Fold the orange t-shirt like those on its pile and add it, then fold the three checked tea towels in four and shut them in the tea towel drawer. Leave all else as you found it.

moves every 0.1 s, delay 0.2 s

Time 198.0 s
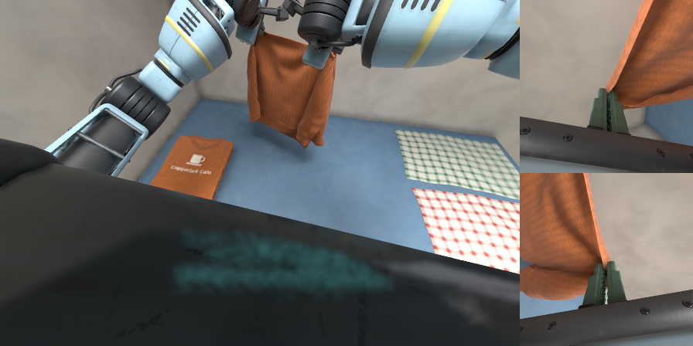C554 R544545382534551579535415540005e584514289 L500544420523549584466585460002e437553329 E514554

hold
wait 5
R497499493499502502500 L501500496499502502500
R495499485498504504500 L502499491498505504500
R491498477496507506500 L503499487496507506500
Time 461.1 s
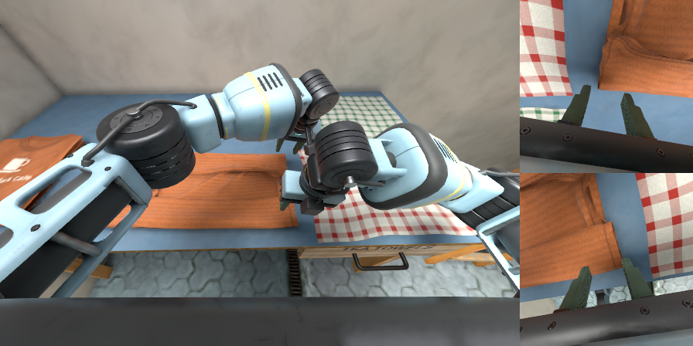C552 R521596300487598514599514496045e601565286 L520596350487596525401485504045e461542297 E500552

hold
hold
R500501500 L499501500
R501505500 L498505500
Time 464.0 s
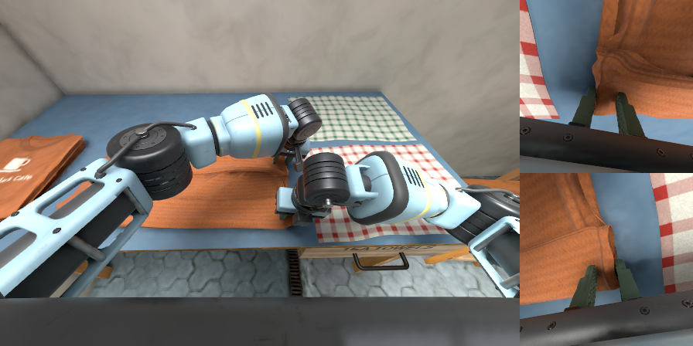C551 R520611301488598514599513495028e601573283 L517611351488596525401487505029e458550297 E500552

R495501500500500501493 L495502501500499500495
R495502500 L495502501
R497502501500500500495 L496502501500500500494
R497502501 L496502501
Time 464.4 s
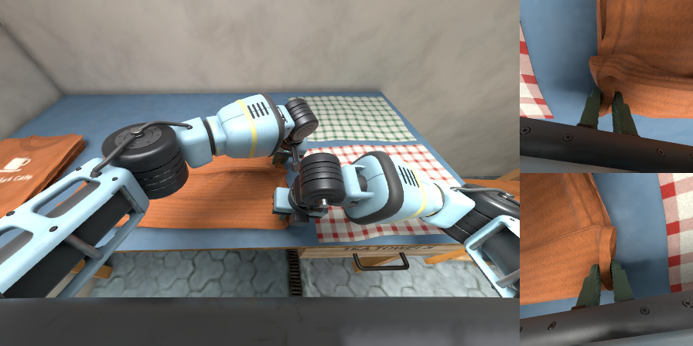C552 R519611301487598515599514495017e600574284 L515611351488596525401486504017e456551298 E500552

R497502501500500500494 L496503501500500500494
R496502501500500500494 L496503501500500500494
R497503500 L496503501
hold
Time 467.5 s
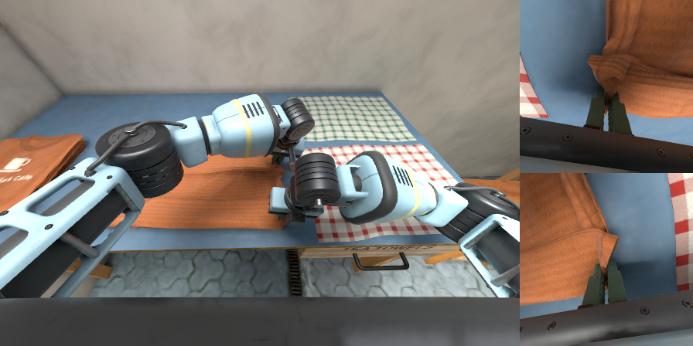C551 R516611301487598515599514495006e598574285 L513611351488596525401486505008e454551298 E500552

R489468501500500498500e484476517 L489471500500500499500
R487466500500500498500e484463520 L487467500500500498500
R485466500500500497500e483457520 L486468501499500497500
R484467500499500497500e481460517 L485468501499500497500
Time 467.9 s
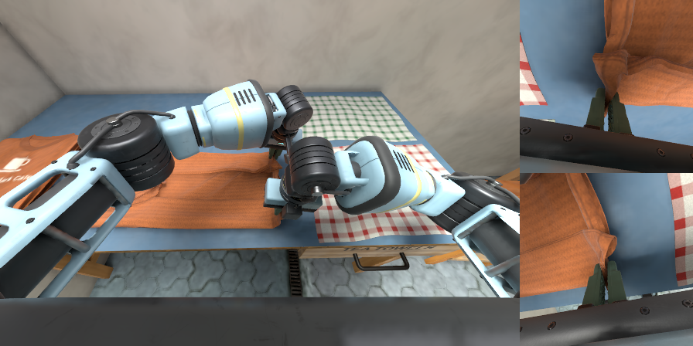C552 R513602301488598514599513495006e593569289 L509602351488596525401487505007e449546299 E500552

R483467501499499497500e480460514 L485468501
R483468501e480461511 L484469501500500498500
R482468500500500499500e481460508 L484470501
R482468500500500499500e479465505 L482470501499499499500
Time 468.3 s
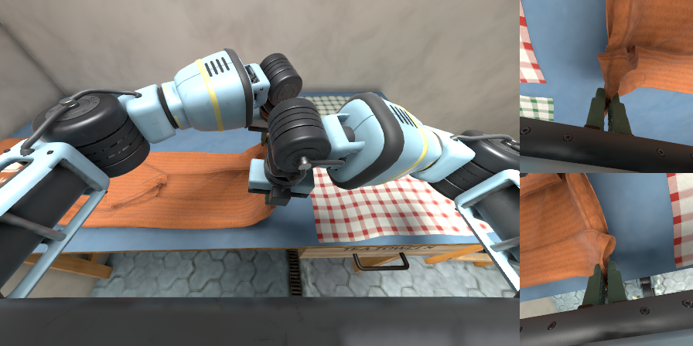C552 R507588301492599514600509495006e585551297 L503588351492597524401490505007e441540301 E500552

R481468500500500499500e478472504 L483469501500500499500
R480470500500500499500e478470502 L482471501500500498500
R480470501500500498500e477467500 L481472501
R479468501500500498500 L480469501500500498500
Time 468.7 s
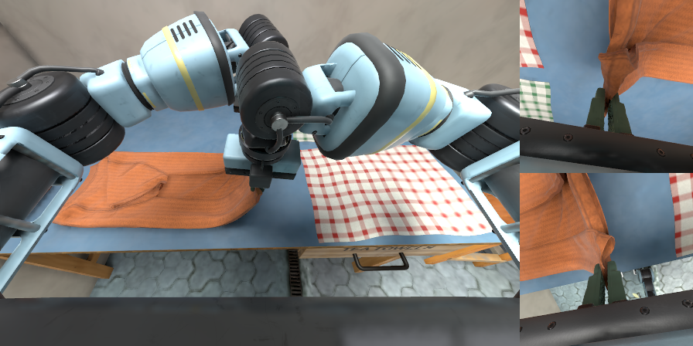C551 R499574301494599514600507495006e576536299 L496575352494597524400493505007e434533300 E500552

R479471500e476470496 L480472500
R478472501500500498500e476468494 L479473501499500498500
R477472501500500498500e474469492 L479473501
R476473500500500498500e473467489 L478473501500500498500
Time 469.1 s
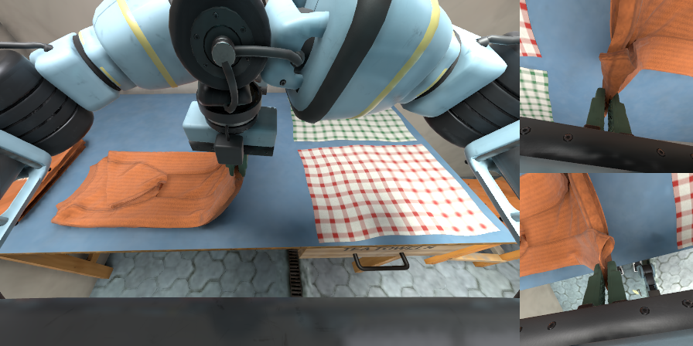C552 R490560302496599513600504495006e566522299 L487562352497597524400495505007e426528299 E500552

R477475501500500498500e473471488 L478476501500500498500
R481478501500500498490e477483491 L482480501500499498500
R487486500e483491494 L488487501500500498500
R494493500e492496497 L494494501500500499500
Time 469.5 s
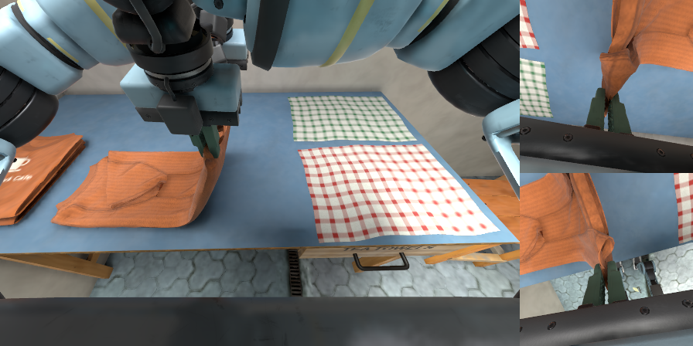C552 R480549302500599513600501495006e555509294 L478551352500597524400498505007e419523297 E500552

R499498501501500500500
L500500500
hold
hold
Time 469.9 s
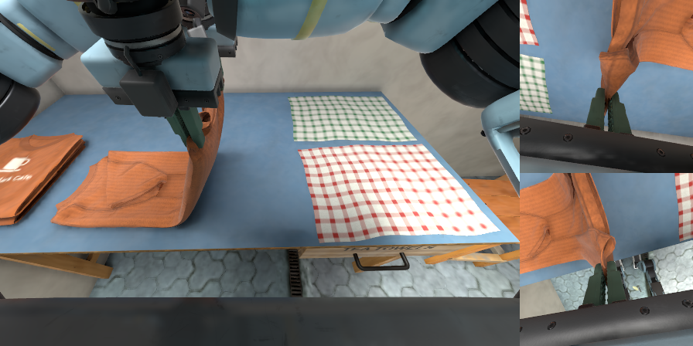C552 R476545302500599513600500495005e550507293 L475547352501597524400500505007e417522296 E500552

hold
hold
hold
hold
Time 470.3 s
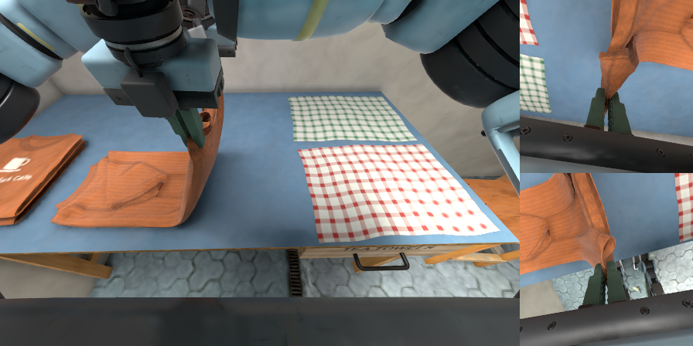C552 R476545302500599514600500495005e550507293 L475547352501597524400500505007e417522296 E500552

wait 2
B500502500
B500508500
B500515500
B501522500
B501527500
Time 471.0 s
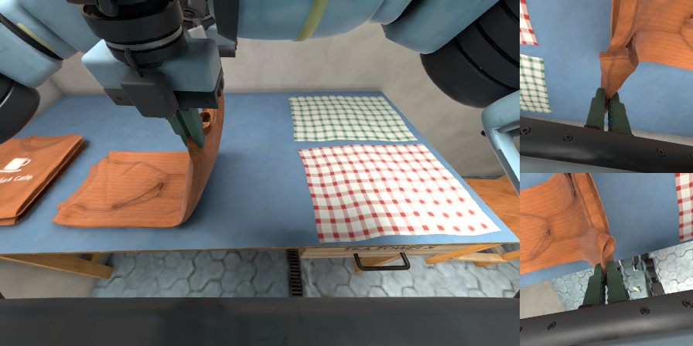C552 R476545302500599514600500495005e550507293 L474547352501597524400500505007e416522296 E500552

B501531500
B501533500
B501533500
B501532500
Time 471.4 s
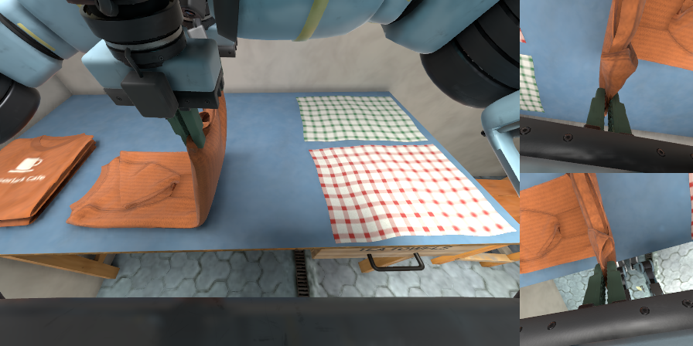C552 R476545302500599514600500495005e550507293 L475548352501597524400500505007e417522296 E500552

R500500500 B501529500
B501524500
B500518500
B500511500
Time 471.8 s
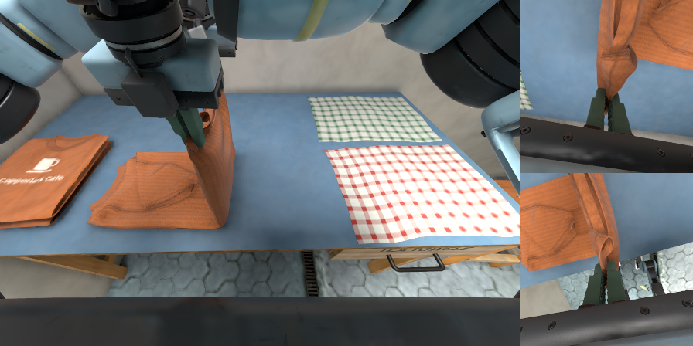C552 R476545302501599514600500495005e551507293 L475547352501597524400500505007e417522296 E500552

hold
hold
B500500500
hold
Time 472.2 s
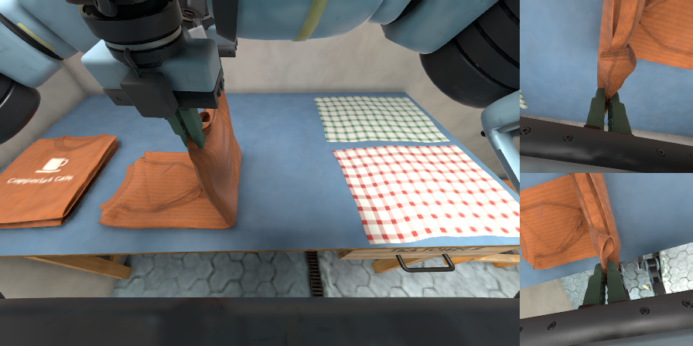C552 R476545302501599514600500495005e551507293 L475547352501597524400500505007e417522296 E500552

hold
R500500500 L500500500
R503500500 L503500500 B500502500
R505500500 L505500500 B500504500
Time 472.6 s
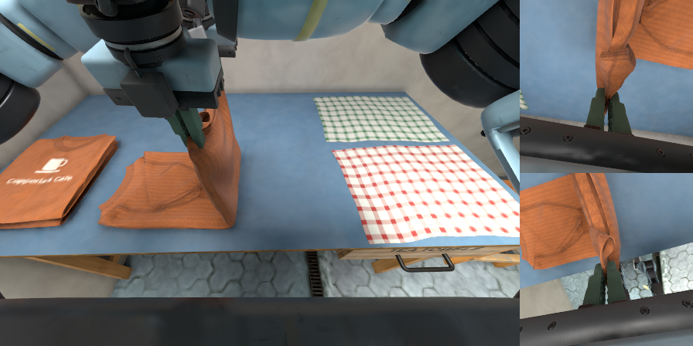C552 R476545302501599514600500495005e551507293 L475548352501597524400500505007e417522296 E500552

R504500500 L504500500 B500505500
R505500500 L505500500 B500507500
R508500500 L508500500 B500508500
R509500500 L509500499 B501509500
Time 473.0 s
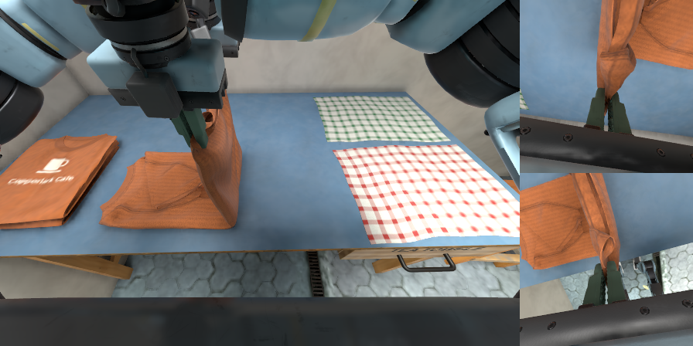C552 R477545302500599514600500495005e552507293 L476548352501597524400500505007e418522297 E500552

R510500499 L509500499 B501510500
R511500500 L511500500 B500511500
R512500500 L512500500 B500512500
R513499499 L513499499 B500513500
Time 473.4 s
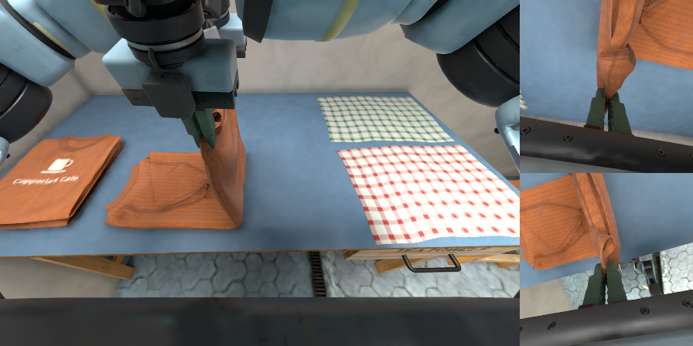C552 R481545302500599514600500495005e555507293 L480548352501597524400500505007e421521297 E500552

R513499499 L514499499 B501514499
R514500500 L514500500 B501515499
R515500500 L515500500 B501515500
R516500500 L515500500 B500516500
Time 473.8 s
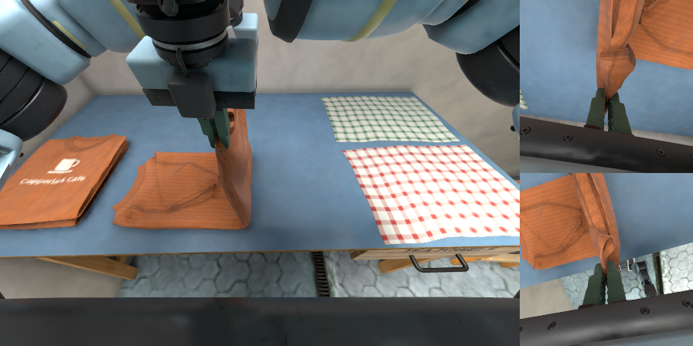C552 R487545302500599514600500495005e561507294 L485547352501597524400500505007e426521298 E500552

R517500499 L516500499 B500516500
R517500499 L517500499 B500517500
R517500500 L517500499 B501517500
R516500500 L517500499 B501517500
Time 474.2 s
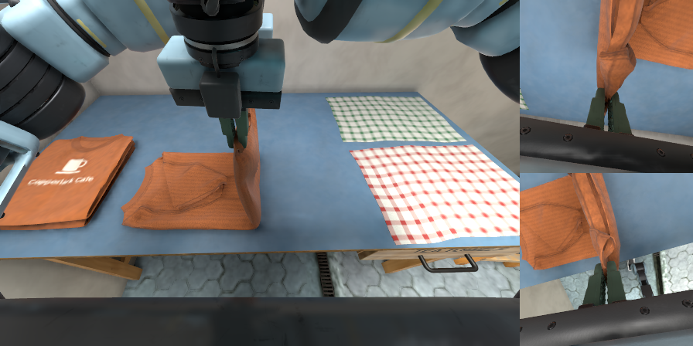C552 R493545302500599514600500495005e568508294 L492548352501597524400500505007e432521298 E500552

R516500500 L516500500 B501517500
R517499500 L517499500 B500517500
R517499499 L516499499 B500516499
R516500499 L515500499 B500516499
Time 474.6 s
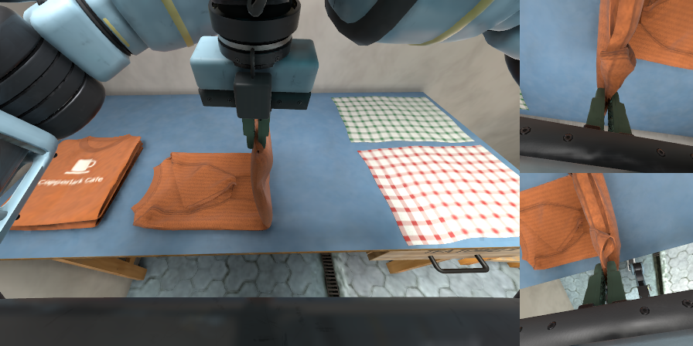C552 R501545301500599514600500495005e575509293 L499548352501597523400500505007e439520298 E500552

R516500500 L516500499 B501516500
R514500500 L515500500e515494497 B501515500
R513500500 L513500500 B501514500
R514500500 L513500499 B500513500
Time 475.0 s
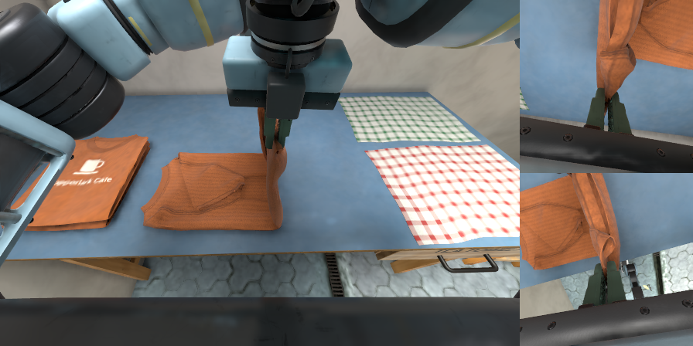C552 R508545301500599514600500495005e581510293 L506547351501597524400500505007e446519298 E500552

R513500499 L513500499 B500512500
R511500499 L511500500 B500512500
R510500500 L510500500 B500511500
R509500500 L509500500 B500509500
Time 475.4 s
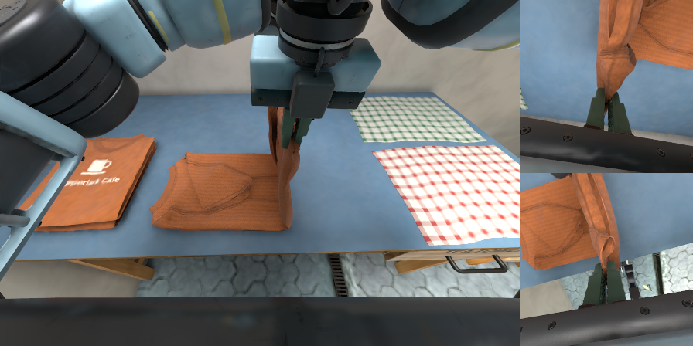C552 R513545301500599514600500495005e587511291 L512547351501597523400500505007e451518296 E500552

R508500500 L508500500 B501508500
R507500500 L507500499 B501506500
R505500500 L505500500 B500505500
R504500500 L504500500 B500504500
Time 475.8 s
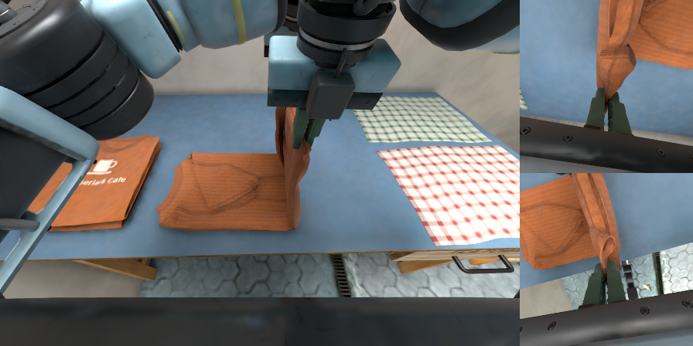C552 R517545301501599514600500495005e590511291 L516547351501597524400500505007e456518295 E500552

hold
R501499500 L501500500
hold
hold
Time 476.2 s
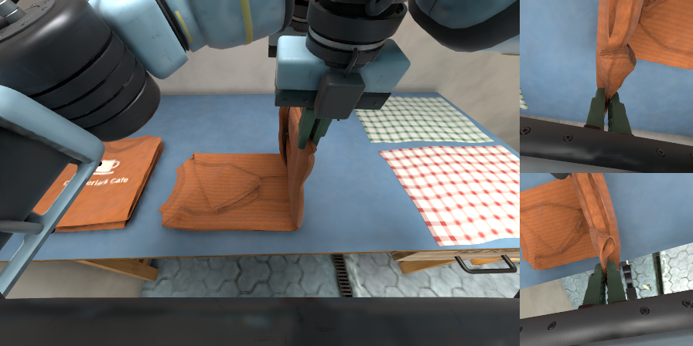C551 R519545301501599513600500495005e592512290 L517547351501597524400500505007e458518295 E500552

R500500500
hold
hold
hold
hold
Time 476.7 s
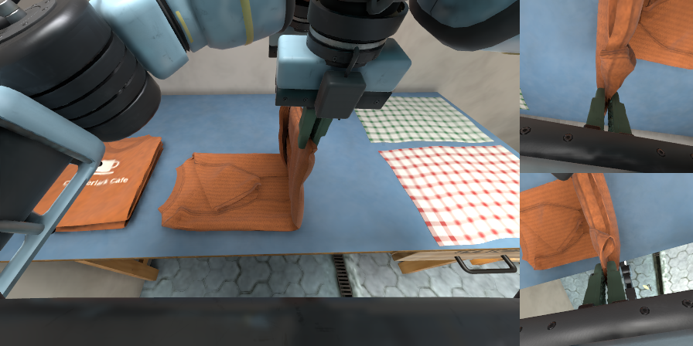C552 R519545301501599513600500495005e592512290 L517547351501597524400500505007e458518295 E500552

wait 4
R493501499500500498500e492492500 L494501500500500498500
R485503499500500497500e485484499 L486502500500500497500
R477507499500500495500e476485502 L478504501500500495500
R475509499500500494500e469492506 L476506500500500494500
R474512499500500494500 L476510500500500494500
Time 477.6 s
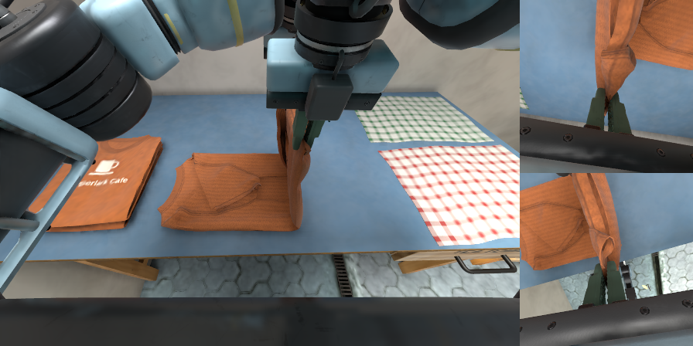C552 R516545301503599513600498495005e588508290 L514548351503597524400502505007e453518296 E500552

R475515500500500495500 L477513500500500495500
R477518500500500496500 L478517501500500495500
R478520500500500496500e472497502 L479519501499500495500
R478521500500500495500e472493499 L479520501499500495500
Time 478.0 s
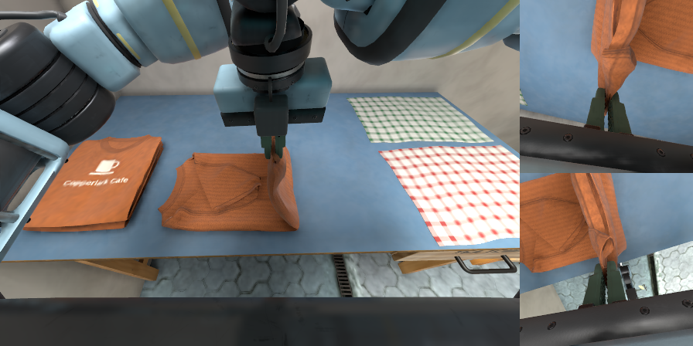C552 R505550301511599513599489495005e575507293 L505552351511596524401510505007e437524299 E500552

R479520500500500495500e471498500 L478520501499500495500
R478520499500500496500e471505502 L478520501500500495500
R479519499500500496500 L480519501500500496500
R483516500500500496500 L484515501500500497500
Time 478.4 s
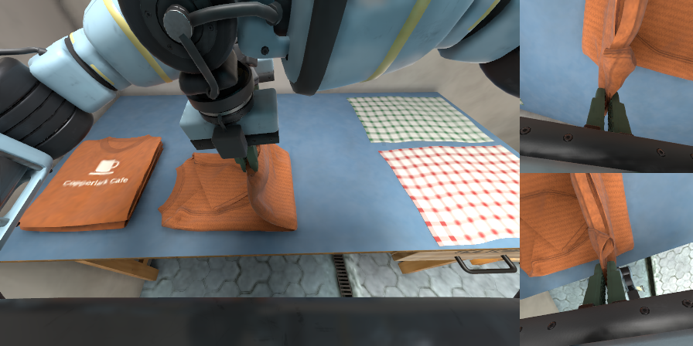C552 R496559301518598513598483495005e562506293 L495560351518596523402517504007e424531299 E500552

R489511500 L489510500500500498500
R495505500 L495504500
L499502500
hold
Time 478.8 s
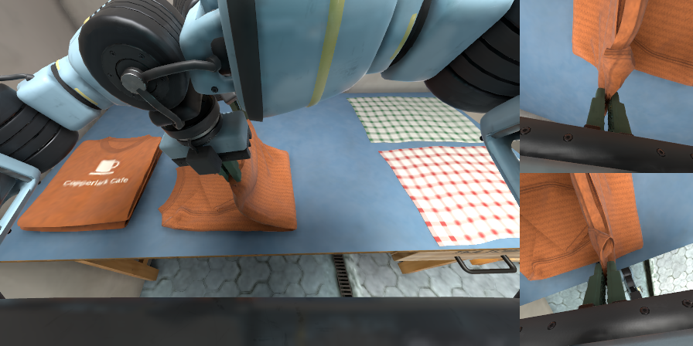C552 R489566301523597513597478495005e553509294 L488567352522595524403522505007e415537298 E500552

hold
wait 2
R501500500500500499500 L501499500
R502500500 L502499500 B500502500
R504500500 L504500500 B500504500
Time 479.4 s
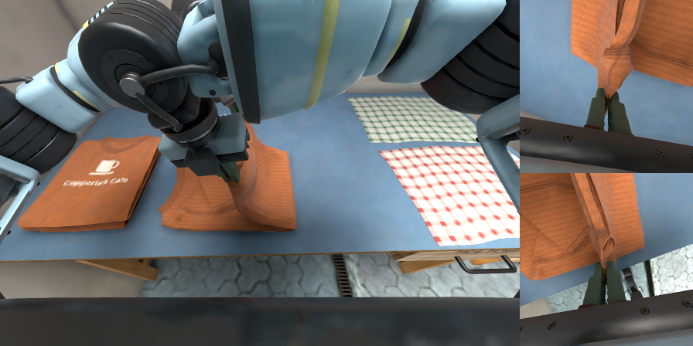C552 R488566301522597513597478495005e552509294 L488567352522595523403522504007e415538298 E500552

R505500500 L505500500500500499500 B500505500
R506500499 L506500500 B500506500
R507500500 L507500500 B500507500
R508500500 L509500500 B500509500
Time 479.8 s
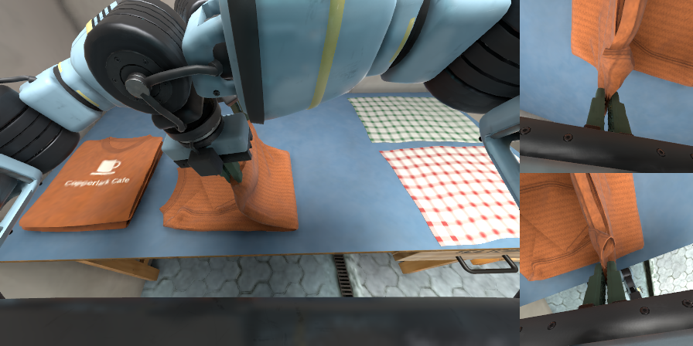C552 R490566301523596513597477495005e553509294 L489567352523595523403522505007e416538298 E500552

R510500500 L510500500 B501510500
R511500500 L511500500 B501511500
R512500500 L511500500 B500512500
R513500499 L513500499 B500513500
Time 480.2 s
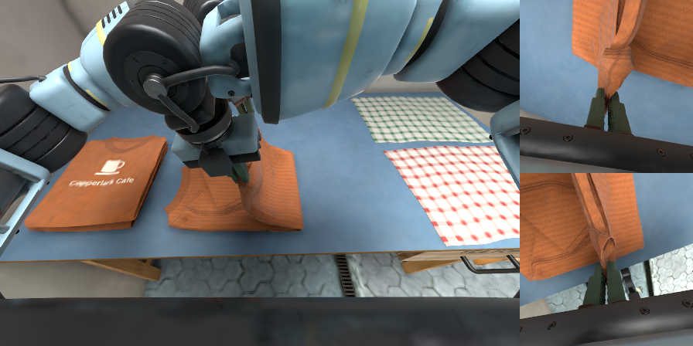C552 R493566301523596513597477495005e557509294 L493567352523594523403523505007e419537299 E500552

R514499499 L514499499 B500514500
R514499500 L514500500 B500514500
R515500501 L515501500 B501515500
R516500500 L516500499 B501516500
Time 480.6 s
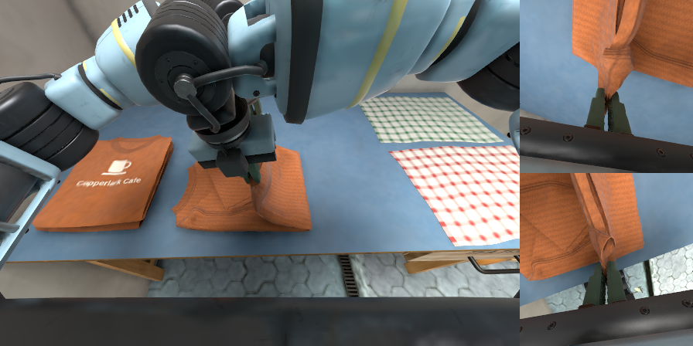C552 R499566300523596513597477495005e562509295 L498567351523594523403523505007e423537300 E500552

R516500500 L516500500e515494502 B500516500
R516500499 L516500500 B500516500
R517500499 L517499499 B501517500
R518500500 L518499499 B501517500
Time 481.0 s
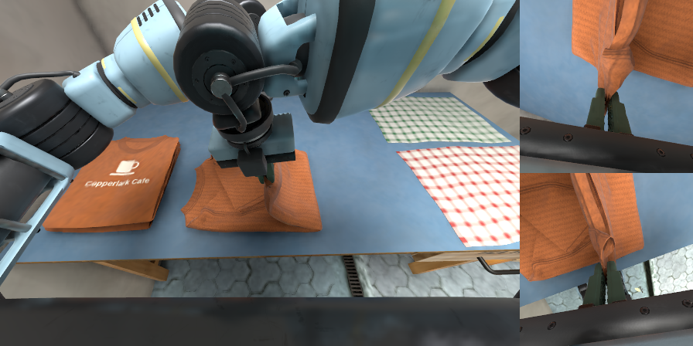C552 R506566300523596513597477495005e569509294 L505568351523595523403523504007e429536300 E500552

R517500501 L516500500 B500517500
R517500500 L517500499 B500517500
R517499499 L517500499 B500517500
R517500500 L517500500 B501517500
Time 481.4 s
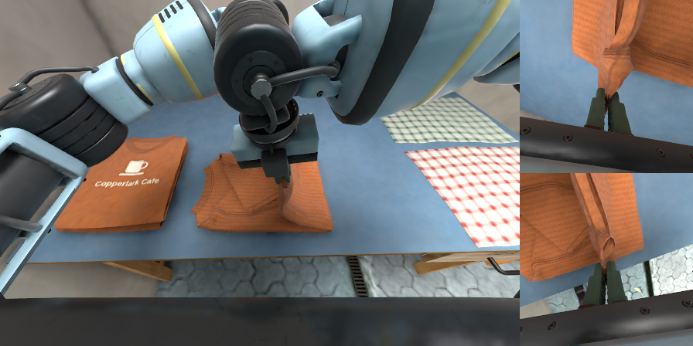C552 R513566300523596513597477495005e577509293 L512567351523595523403523504007e436535300 E500552

R516500500 L516500500 B501516500
R516500500 L516500500 B500516500
R515499499e515499495 L515500499 B500515500
R514499499e513496494 L514499498 B500514500
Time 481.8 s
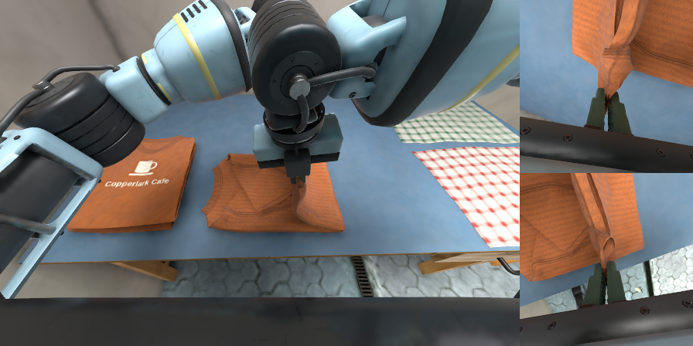C552 R520566300523596513597477495005e584510292 L520567351523594523403523505007e443534300 E500552

R513500500e512498495 L513500500 B501513500
R513500501 L513500501 B501513500
R512501500 L512501500 B500512500
R511500499 L510500500 B500511500
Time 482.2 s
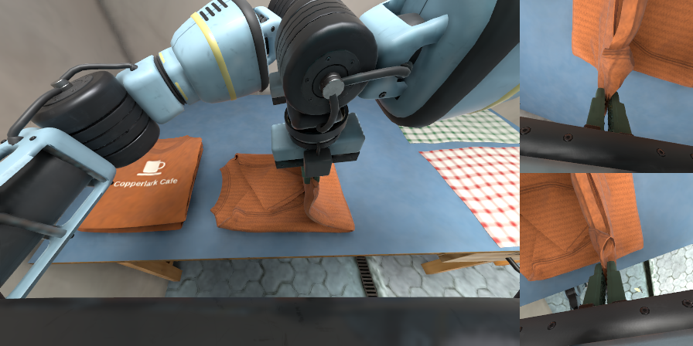C552 R526566300523596513597477495005e590509290 L526567351523594523403523504007e449534300 E500552

R510499499 L509499499 B500509500
R508500500 L508499500 B500508500
R507500501 L508500500 B500507500
R506500500 L506500500 B500506500
